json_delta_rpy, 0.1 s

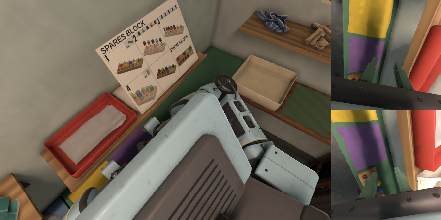R 467 -140 319, 59 -1 -81, 81 -1 59, 40. L 463 52 321, 59 -1 -81, 81 0 59, 40. Base. Camera 195 27 969, 38 -38 -84, -76 -64 -6

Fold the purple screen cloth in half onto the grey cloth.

{"right": {"position": {"x": 0.3, "y": 0.0, "z": -9.5}}, "left": {"position": {"x": 0.2, "y": -0.2, "z": -9.8}}}
